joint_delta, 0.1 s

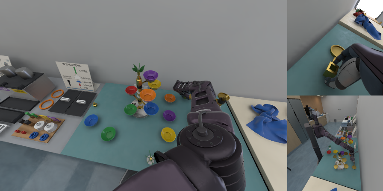R joints 52 63 -99 45 60 -62 146, 336 -655 22, 15 -24 -96, -71 -70 7, 22, tips 12 16 104, 13 63 105, 5 36 62, -8 34 56, -18 33 50. Torso joints 683. Base. Head -36 49. Camera 114 -49 661, 53 -38 -76, -58 -81 0

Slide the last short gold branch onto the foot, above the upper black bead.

R493488502479504508494501t500499500i499500500m500500500r500500500l500500500 E500500
